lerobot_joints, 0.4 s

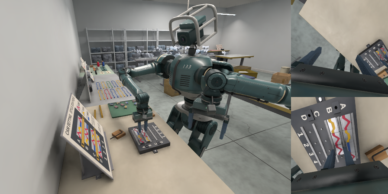R joints 83 16 -103 102 -100 77 9, 380 -5 54, 0 0 -100, 98 -18 0, 26. L joints 136 90 -121 133 -80 101 -113, 297 349 232, 0 0 -100, 39 -92 0, 110. Torso joints 419. Base. Camera 752 634 574, -49 -79 -38, -85 53 0
{"right_j1.pos": 82.9, "right_j2.pos": 16.0, "right_j3.pos": -102.8, "right_j4.pos": 102.3, "right_j5.pos": -100.2, "right_j6.pos": 77.1, "right_j7.pos": 8.8, "right_grip.pos": 24, "left_j1.pos": 136.3, "left_j2.pos": 89.7, "left_j3.pos": -121.4, "left_j4.pos": 132.6, "left_j5.pos": -79.7, "left_j6.pos": 100.5, "left_j7.pos": -113.0, "left_grip.pos": 100, "t1.pos": 419.2, "forward.pos": 0.0, "left.pos": 0.0, "turn_left.pos": 0.0}

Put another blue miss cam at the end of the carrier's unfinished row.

{"right_j1.pos": 83.4, "right_j2.pos": 24.7, "right_j3.pos": -101.8, "right_j4.pos": 112.1, "right_j5.pos": -101.4, "right_j6.pos": 79.0, "right_j7.pos": 31.3, "right_grip.pos": 31, "left_j1.pos": 136.3, "left_j2.pos": 89.6, "left_j3.pos": -121.4, "left_j4.pos": 132.6, "left_j5.pos": -79.7, "left_j6.pos": 100.6, "left_j7.pos": -112.9, "left_grip.pos": 100, "t1.pos": 419.2, "forward.pos": -0.2, "left.pos": 0.0, "turn_left.pos": 0.0}
